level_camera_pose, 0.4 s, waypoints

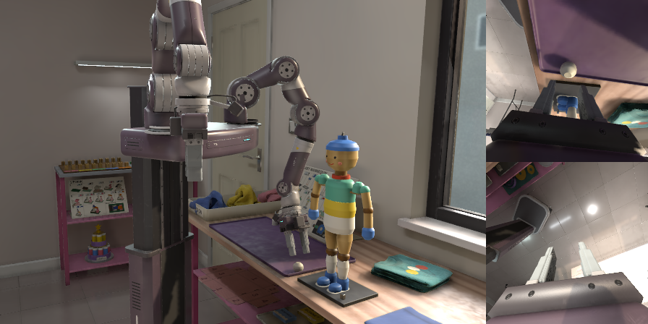R -100 159 884, 0 100 0, 19 0 -98, 45. L 200 529 1444, 17 91 -37, 90 0 43, 44. Base. Camera 606, 0 15 99, 100 -1 0
R475540471500600500519500402045 L550632611517591463590500543044 B500500500

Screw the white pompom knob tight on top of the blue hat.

L550646611518591463590500543044
